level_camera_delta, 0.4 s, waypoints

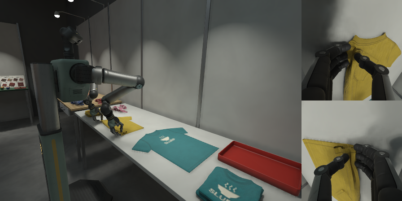R -245 505 1085, 34 89 29, -66 45 -60, 14, tips 0 -15 143, 23 13 146, 0 17 147, -23 13 146. L -494 506 1361, 34 89 31, 66 -46 59, 14, tips 0 15 144, 23 -11 146, 0 -17 147, -23 -13 146. Base. Camera 533, 0 22 98, 100 -1 0

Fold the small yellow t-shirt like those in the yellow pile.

R498497498499500502526t500484502i500515500m500511500r500516500 L497497498498500501526t500515501i500483501m500489500r500485500 B500500500
